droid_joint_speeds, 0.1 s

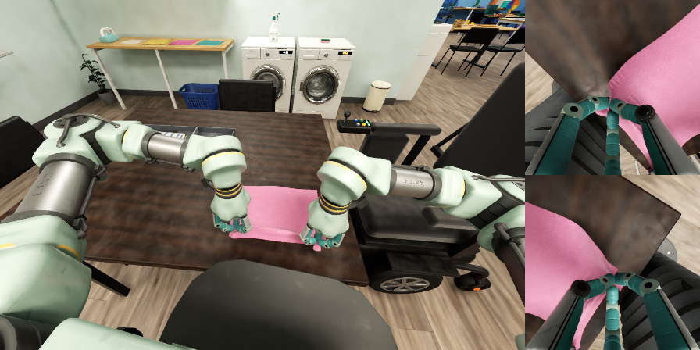R joints 81 27 -81 126 -137 122 55, 370 -77 74, 0 0 -100, -100 -3 0, 3, tips 0 -3 147, 8 7 147, -12 7 142. L joints 90 39 -93 132 -126 106 60, 364 146 75, 0 0 -100, 100 3 0, 4, tips 0 4 146, 10 -8 146, -12 -7 142. Torso joints 244. Base. Camera 106 17 539, 70 14 -70, 20 -98 0

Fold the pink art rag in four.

[0.42, -0.04, 0.25, -0.11, 0.41, 0.24, -0.12, 0.98, 0.000, 0.000, 0.000, 0.000, 0.000, 0.000, 0.000, 0.000, 0.000, 0.44, 0.01, 0.27, -0.11, 0.47, 0.29, -0.24, 1.00, 0.000, 0.000, 0.000, 0.000, 0.000, 0.000, 0.000, 0.000, 0.000, 0.000, 0.000, 0.000, 0.00]
